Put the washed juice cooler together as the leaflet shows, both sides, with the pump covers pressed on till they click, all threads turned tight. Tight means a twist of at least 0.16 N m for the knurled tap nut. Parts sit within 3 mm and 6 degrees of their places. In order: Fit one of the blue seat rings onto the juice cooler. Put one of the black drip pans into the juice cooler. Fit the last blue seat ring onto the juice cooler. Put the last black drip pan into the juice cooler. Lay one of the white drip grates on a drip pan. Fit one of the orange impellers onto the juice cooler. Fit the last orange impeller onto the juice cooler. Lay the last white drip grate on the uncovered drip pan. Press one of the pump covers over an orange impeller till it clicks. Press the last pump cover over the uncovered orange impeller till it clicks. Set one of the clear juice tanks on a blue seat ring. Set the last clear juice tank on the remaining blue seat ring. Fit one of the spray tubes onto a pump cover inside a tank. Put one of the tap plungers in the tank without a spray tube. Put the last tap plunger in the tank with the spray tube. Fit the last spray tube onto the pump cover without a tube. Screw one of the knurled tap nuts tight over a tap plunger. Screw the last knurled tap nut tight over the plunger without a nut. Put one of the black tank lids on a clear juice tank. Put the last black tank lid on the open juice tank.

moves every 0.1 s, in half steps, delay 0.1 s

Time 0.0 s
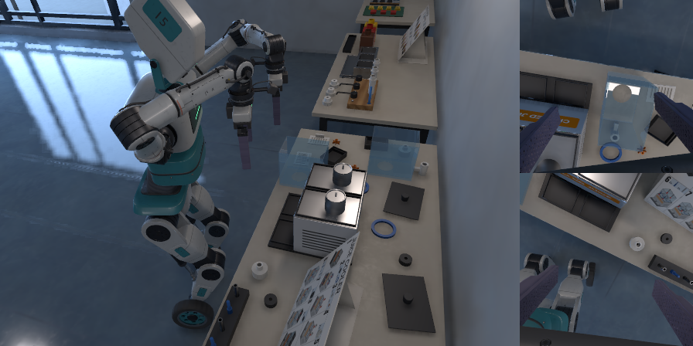C539 R478664476500600500499500400128e419609430 L501681560500600500501500600128e469625627

hold
R499500498
R502500491499502498500
R503500479499506496500
R505500464501512496500e479510485
R505500449500516494500e470516479
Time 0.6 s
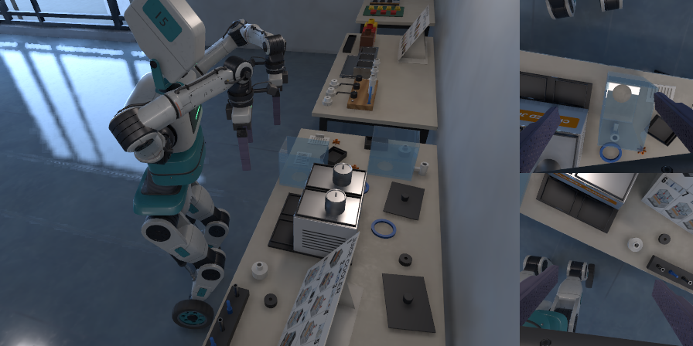C539 R478664473502600500497500400128e418610429 L501681560500600500501500600128e469625627

R504504439500518492500e464524474
R504508429501520489500e461532469
R502514423501522489500e458540466
R499522419502522491500e460548465
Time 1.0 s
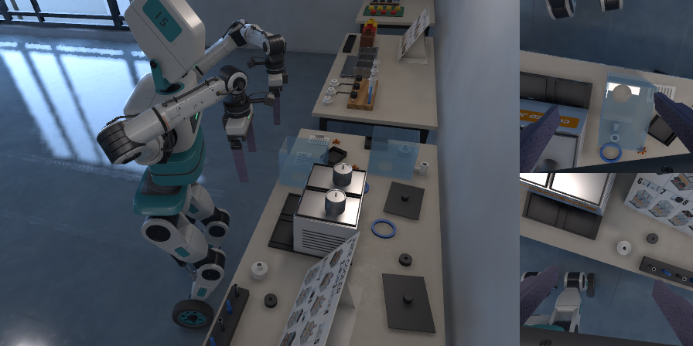C539 R479665460508600501483502401128e410615423 L501681560500600500501500600128e469625627

R497530418504522491500e462556465
R498540422504522493500e466564464
R500550432504520493500e475570467
R505560443505516495500e484576471
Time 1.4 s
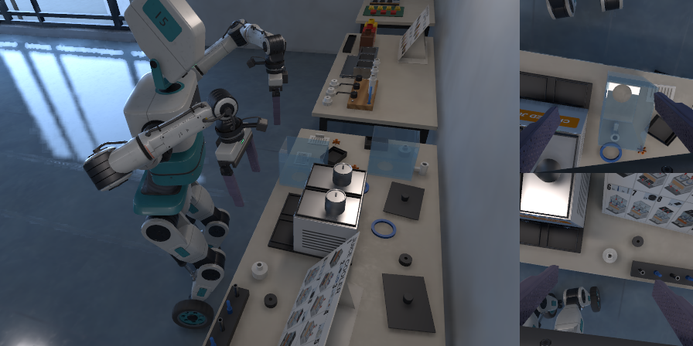C539 R479672442515599503467507406128e402628415 L501681560500600500501500600128e469624627

R512566458505512497500
R520570474505510497500e511580478
R527572491503504497500e520580482
R535568505501498498500e536576488
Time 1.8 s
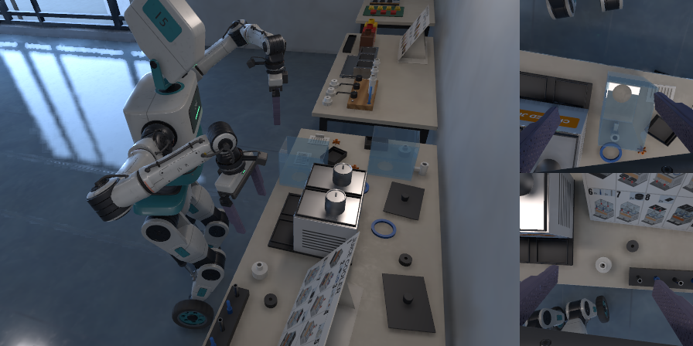C539 R481686433519598506458514410128e401647409 L501681560500600500501500600128e469625627

R542562520499496496500e546572494
R546554533497492495500e554564500 Le500502500
R551544542495488495500e561550502
R554530548492486494500e562536508
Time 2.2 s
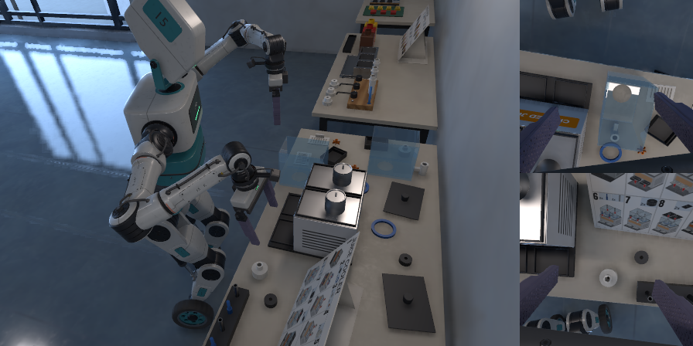C539 R490700437521597507462515409128e410663407 L501681560500600500501500600128e469625627

R553524550490486492500e561528513
R548516549487486491500e562520517
R544508548487486491500e556512516
R541500545489488490500e548504516
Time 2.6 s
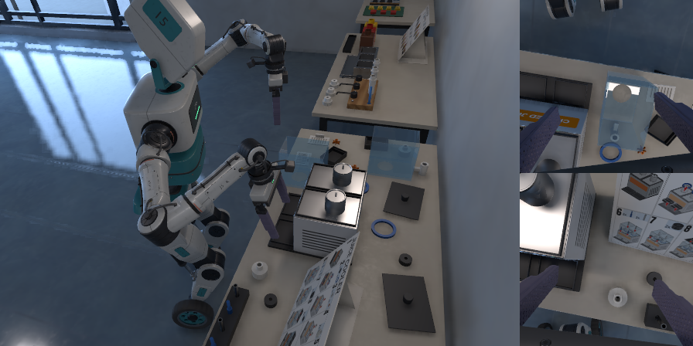C539 R502706448526597502473509404128e425669410 L501681560500600500501500600128e469625627

R535498538490488492500e539496513
R527496532490490492500e535494514
R523494525492492494500e525498510
R515496517495494495500e519496509
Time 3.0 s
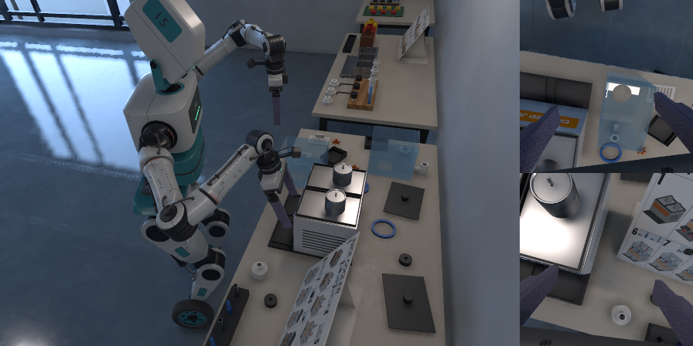C539 R510706456531595496482502402128e435669414 L501681560500600500501500600128e469625627

R506500509e507496502
R503498503e502498501
hold
hold
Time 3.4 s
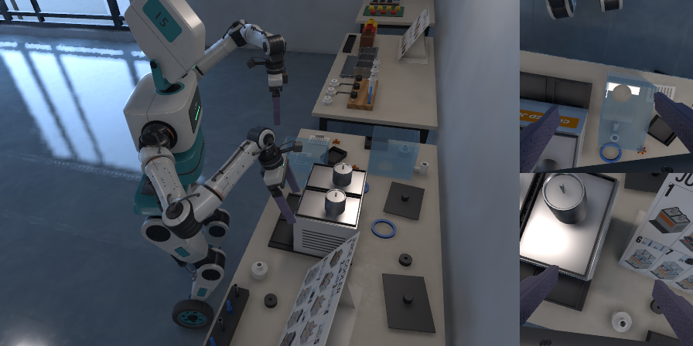C539 R512705459533594494484500401128e438669415 L501681560500600500501500600128e469625627

R500502500
R501500502500500500488
R505498509500504500500
R511496520501508502500
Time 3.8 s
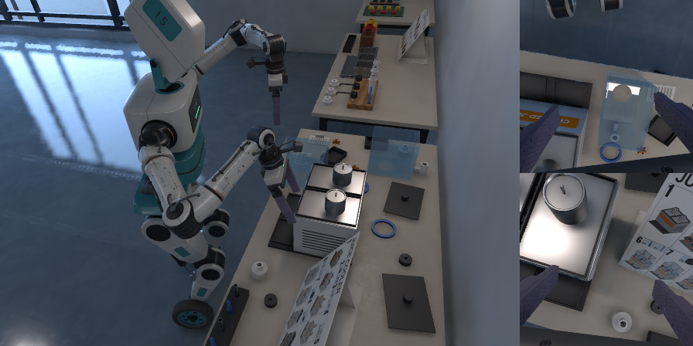C539 R512705459533594495484500401128e438669415 L501681560500600500501500600128e470624627

R519496532502516506500
R526496543503522510500
R527494549503522510500e568486546
R525492547502520508500e554470539
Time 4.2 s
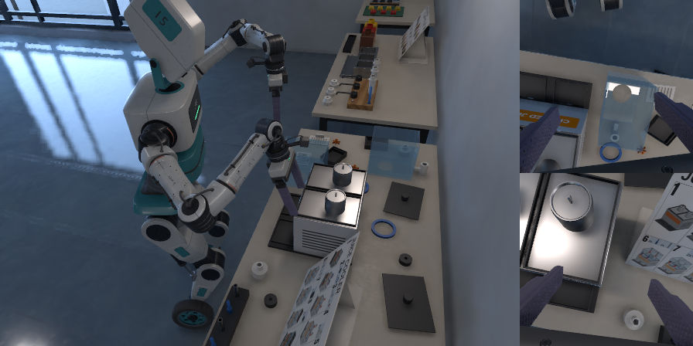C539 R516704466529595492473500404116e448670421 L501681560500600500501500600128e470624627

R520492536502516506500e539472531
R513496526503512503500e524478521
R507500513
hold
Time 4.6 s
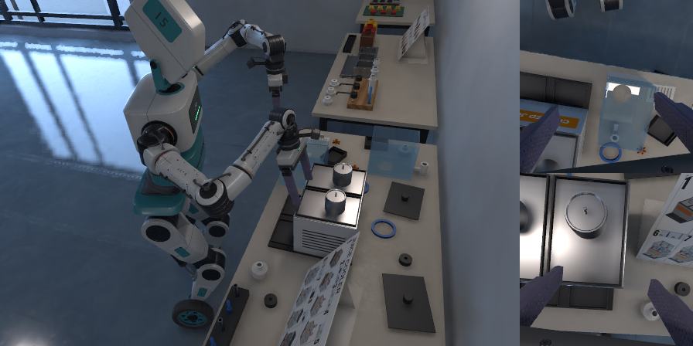C539 R520703474522597490461500408116e458664429 L501681560500600500501500600128e469625627

R500502500500500500500
R500500500
B499500501
B494500510
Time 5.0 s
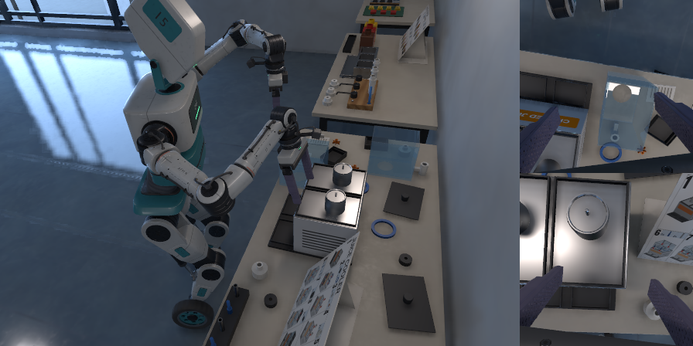C539 R521703474522597490460500408116e458664429 L501681560500600500501500600128e469625627

B485500526
B476499543
R497496503 L497498503 B469498555
R499498502 L497498503 B465498561
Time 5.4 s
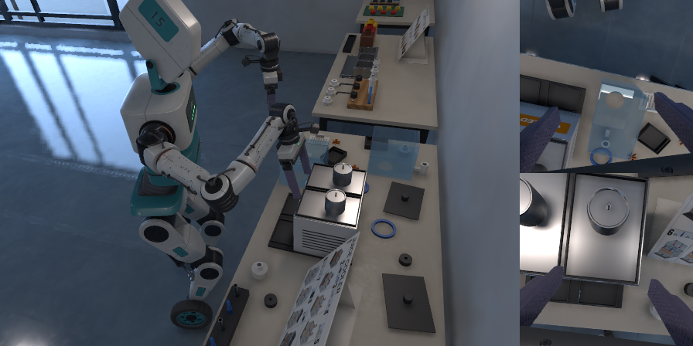C539 R520703484523597492467500406116e461664434 L494681567500600500493500600128e457625632

B465498560
B469499554
B476499542
L504502499 B485499526
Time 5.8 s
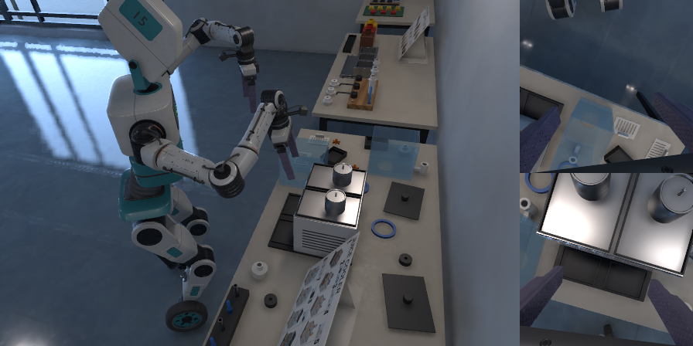C539 R513702507524597496485500401116e465664447 L473681585500600500475500597128e425625642

R503502497 B496500510
R503502495 L503502497 B509500503
L504502499 B522500505
B534500510
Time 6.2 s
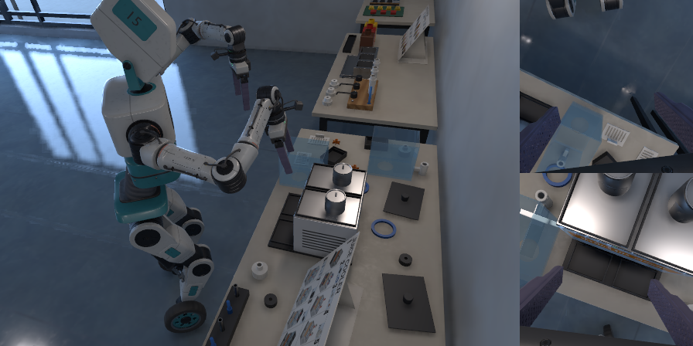C539 R512702513525597497490500401116e467664451 L468681589501600500470500596128e418625643

B544501513
B552501516
B557501518
B561501519
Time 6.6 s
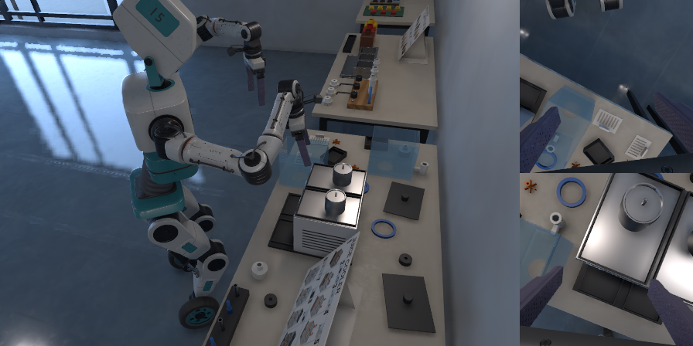C539 R531703524525597499493500400116e488664460 L484681598500600500467500594128e432625651

B562501519
B560501519
B556501518
B549501515
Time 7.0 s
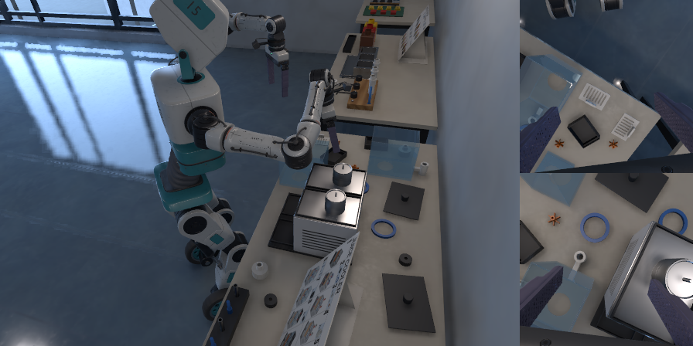C539 R558703543524597500499500400116e518664477 L507681614500600500461500592128e451625663

B540501512
B529500509
B517500506
B506500501
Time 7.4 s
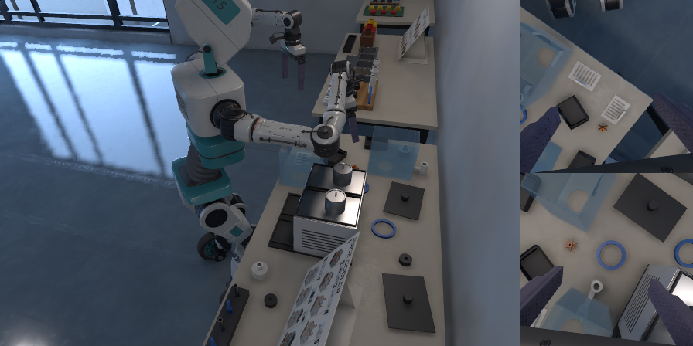C539 R576703556524597501503500400116e538664488 L522681625500600500458500591128e464625672

B502500492
B505500481
B510500470
L504502499 B515499459
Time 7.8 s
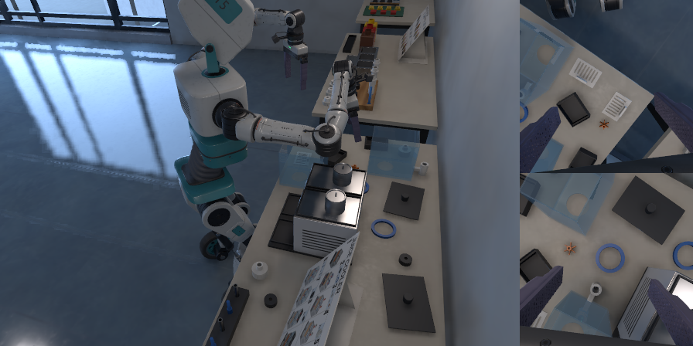C539 R577702554525597500501500400116e539664487 L524681624500600500460500592128e468625672

R499502498 B518499449
L501500498 B521499441
B523499435
R502500499 L502500499 B524498429
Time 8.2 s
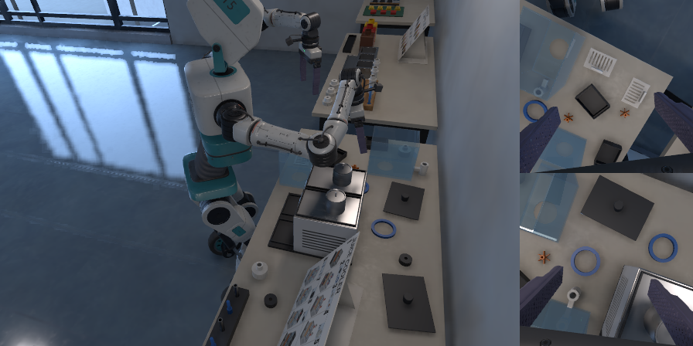C539 R580703534524597497486500401116e532664474 L540681611500600500474500597128e491625668

B525498426
R499500496 B525498424
B525498425
B524499427
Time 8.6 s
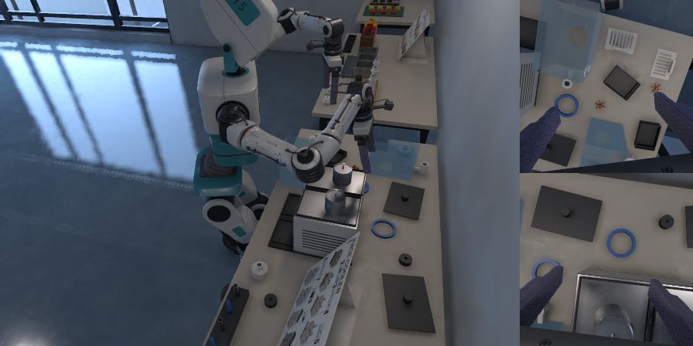C539 R580703504523597491464500407116e519664456 L558681589500600500497500600128e523625655

B523499430
B522499436
B519499444
R501500502 B516499452
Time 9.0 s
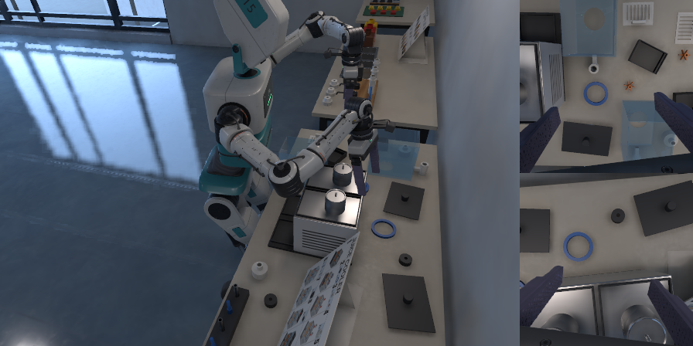C539 R573703477521597487445500417116e503664443 L570681564500600500518500598128e550625636

B513499461
L499500502 B509500472
R502500501 B505500484
R503498503
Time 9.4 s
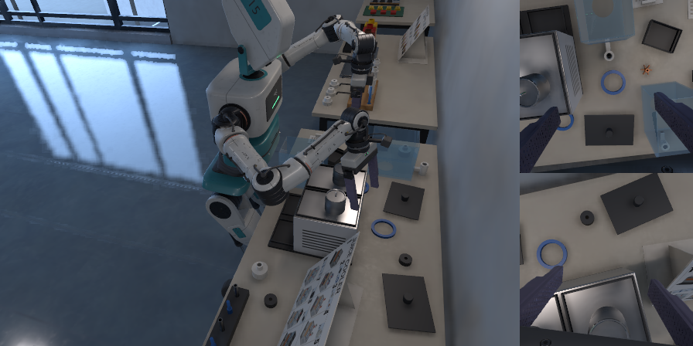C539 R567703462519597484435500424116e493664437 L574681549500600500530500595128e564625623

hold
L501500502
hold
hold
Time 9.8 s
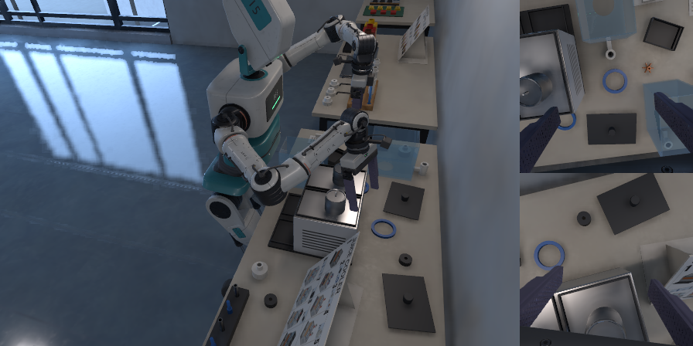C539 R566703461518597484434500425116e493664437 L574681548500600500531500595128e564625622

R515514500501504502500e509494504
R533530500503510503500e522492511
R553546498505516505500e539502521
R568560499505520505500
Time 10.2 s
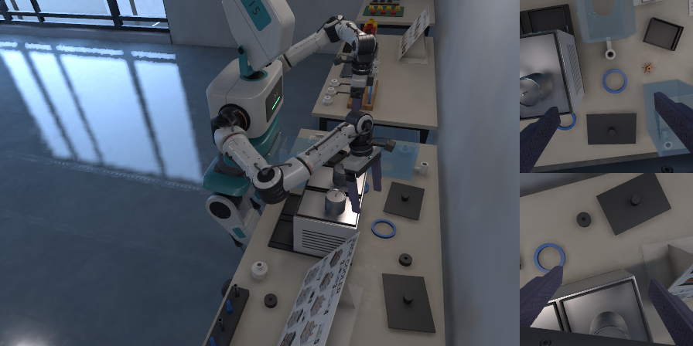C539 R570706461516597484431500427116e496663438 L574681548500600500531500595128e564625622

R575572503505522505500
R575576511507524504500
R566580524507524504500
R558582538507524504500
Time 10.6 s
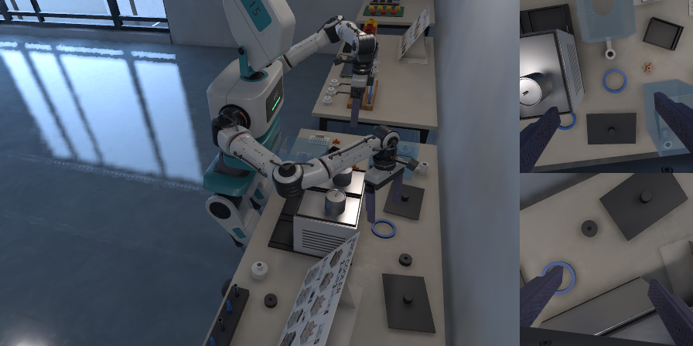C539 R586721462509599488420500440116e509667448 L574681548500600500531500595128e564625622

R546582556507522502500
R533580568507522502500
R518578576509524502500
R510578578509524502500
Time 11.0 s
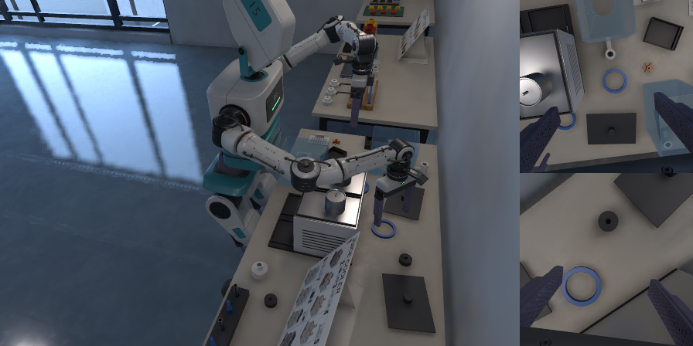C539 R596739474503600492411499455116e521675461 L574681548500600500531500595128e564625622

R508582570509522502500
R507582558509520502500
R503568534506514500500
R501550512502508499500
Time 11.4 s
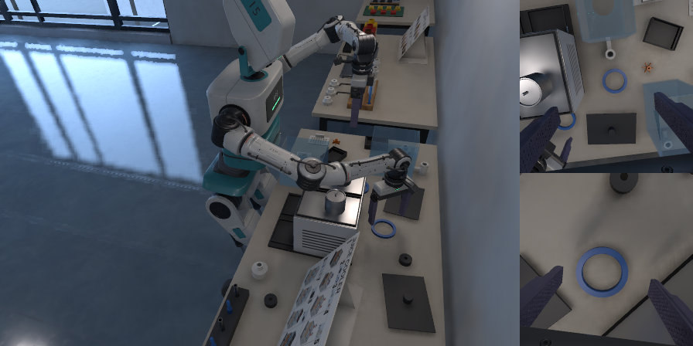C539 R598757489500600499404499471116e525684472 L574681548500600500531500595128e564625622

R501526502
R500508500
hold
hold
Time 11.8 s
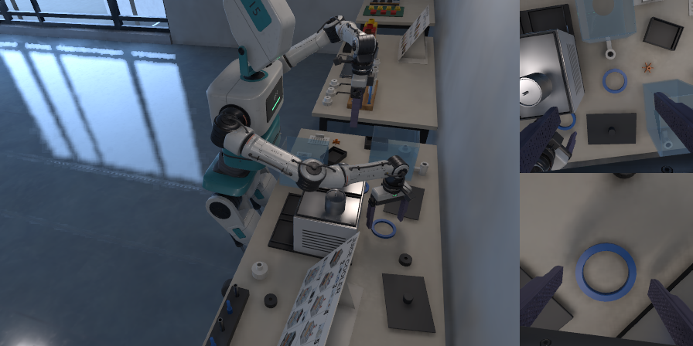C539 R598764490500600500403500475116e525687475 L574681548500600500531500595128e564625622

R502516499502500499500
R502532499
R500536500
R502532499
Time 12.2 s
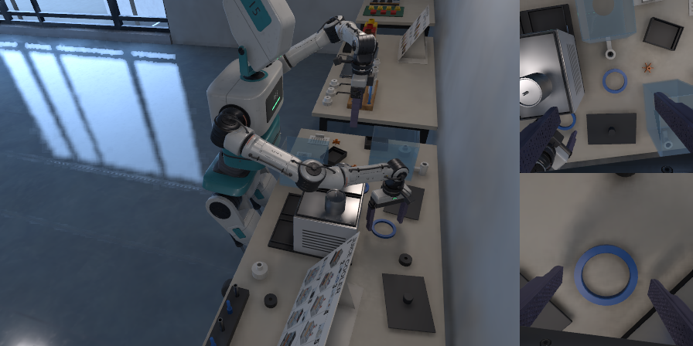C539 R598767490500600500403500475116e525689476 L574681548500600500531500595128e564625622

R499520498
hold
hold
R500500500500500500460
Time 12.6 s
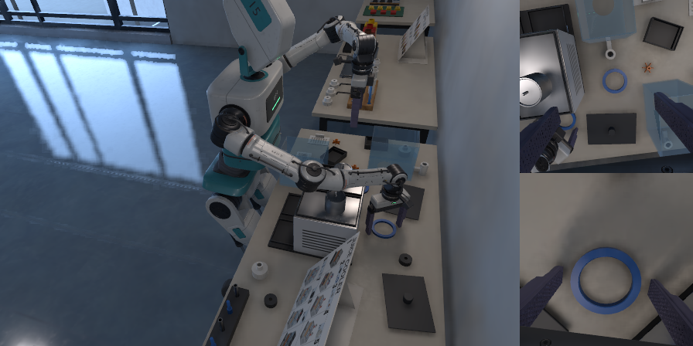C539 R598772490500600500403500475116e525691477 L574681548500600500531500595128e564625622

R500500500500500500460
R501500502500500500460
hold
R500500500500500500460
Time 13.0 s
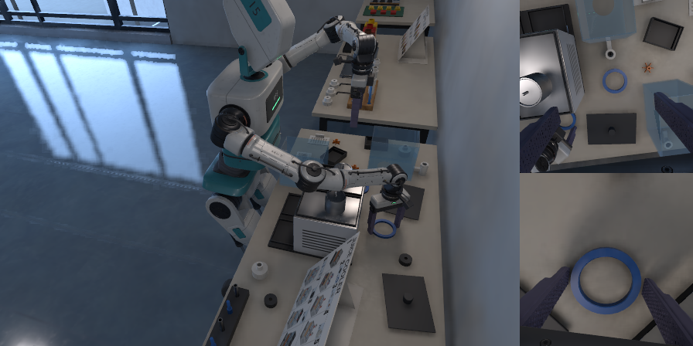C539 R598772490500600500403500475091e525691477 L574681548500600500531500595128e564625622

R502500499500500500490
R502500499500500500490
R500500500500500500490
hold
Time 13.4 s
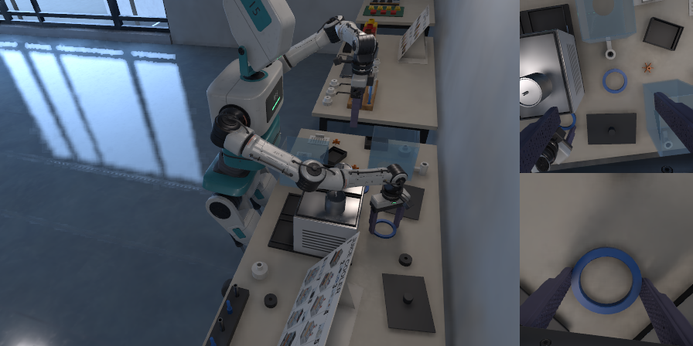C539 R598772490500600500403500475090e525691478 L574681548500600500531500595128e564625622

hold
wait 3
R500480500500498500500
R498456499500496500500e499478482
R496430499500488500500e497466472
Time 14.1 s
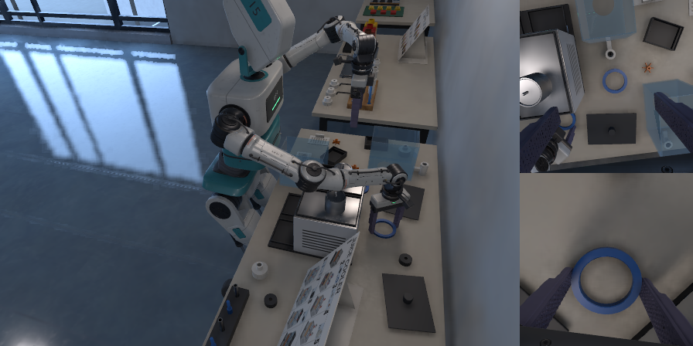C539 R598770490500600500403500474090e525690477 L574681548500600500531500595128e564625622

R491410498500482500500
R491398498501480502500
R491394496501478502500
R489392497501478502500
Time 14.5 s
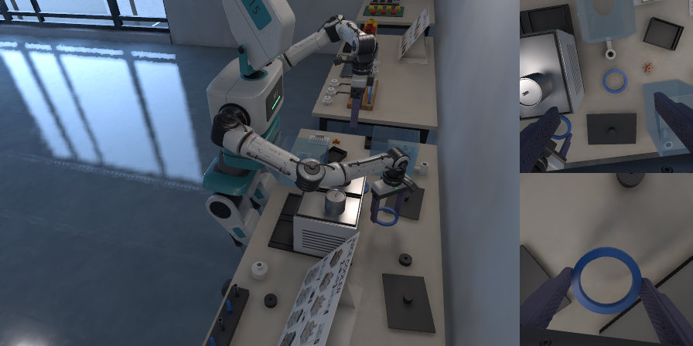C539 R597751490501600500407501463090e524682470 L574681548500600500531500595128e565625622

R489392497501478502500
R489394499501478502500e503446489
R489396497500478500500e503442489
R482396494500478500500
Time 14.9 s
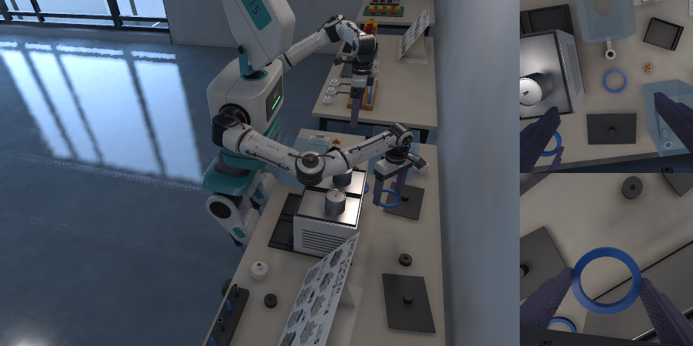C539 R594727489500600500415500448090e524672465 L574681548500600500531500595128e565625622

R471400491501478502500e490446480
R450412484501480502500e471436460
R430428477501480502500e449438441
R414454471501478502500e433446433
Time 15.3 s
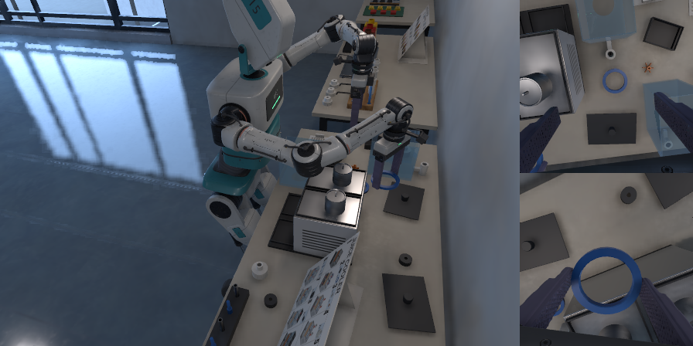C539 R588706487500600500425500434090e520659459 L574681548500600500531500595128e565624622

R403474470501478502500e422462432
R397490470501478502500e414476434
R397498470503478503500e414486442
R399504471503480503500
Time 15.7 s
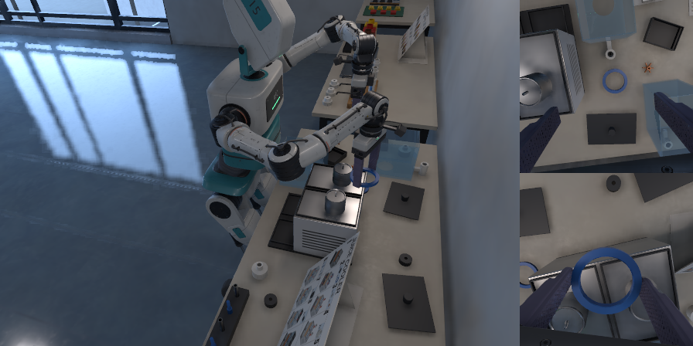C539 R567698480501600500437500422090e503650444 L574681548500600500531500595128e564625622

R408508473501482502500
R437518482501486502500
R470526489
R491520496
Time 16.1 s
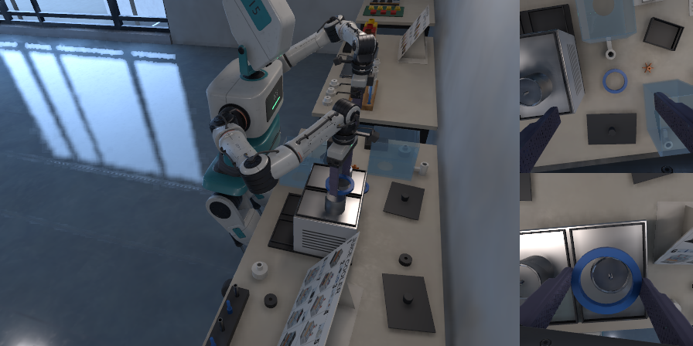C539 R548700475501600501449501414090e486652435 L574681548500600500531500595128e564625622

R498508501501500502500
R500502500
hold
hold
